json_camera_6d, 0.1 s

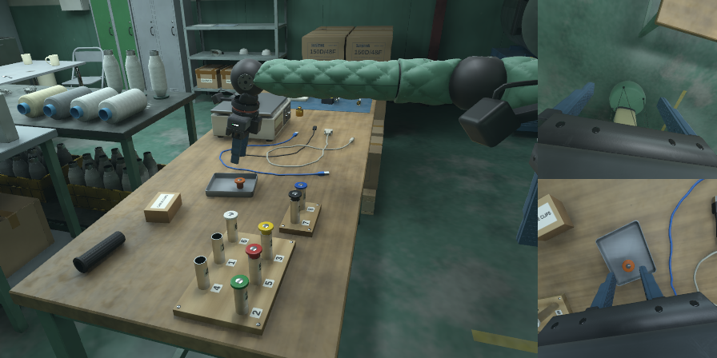R -80 -64 984, -16 85 50, 29 -44 85, 42. L 235 79 303, 3 89 46, 29 -45 85, 110. Camera 497, -3 -89 -46
{"right": {"position": [-0.080, -0.064, 0.984], "rotation": [-0.945, -0.277, 0.174, 0.287, -0.443, 0.849], "gripper": 0.042}, "left": {"position": [0.235, 0.079, 0.303], "rotation": [-0.957, -0.103, 0.271, 0.288, -0.448, 0.846], "gripper": 0.110}}

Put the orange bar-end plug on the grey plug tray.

{"right": {"position": [-0.070, -0.110, 0.960], "rotation": [-0.945, -0.277, 0.176, 0.287, -0.441, 0.850], "gripper": 0.042}, "left": {"position": [0.235, 0.079, 0.303], "rotation": [-0.957, -0.104, 0.270, 0.287, -0.448, 0.846], "gripper": 0.110}}
